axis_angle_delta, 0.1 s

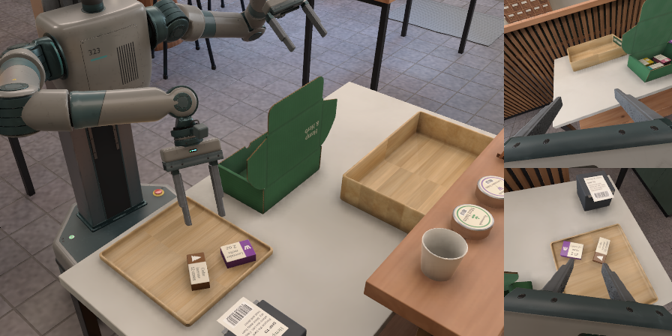R 766 -155 104, 47 -17 -87, -33 -94 0, 67. L 422 531 208, 82 0 -57, -5 -100 -7, 128. Base. Camera 1516 -673 927, -60 53 -61, 66 75 -1

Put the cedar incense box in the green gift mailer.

right position: 3.9 -5.0 -2.1; rotation: -0.05 -0.10 -0.99 7.5
left position: 0.0 0.0 0.0; rotation: 0.70 -0.60 0.38 0.1
base: 0.0 0.0 0.0
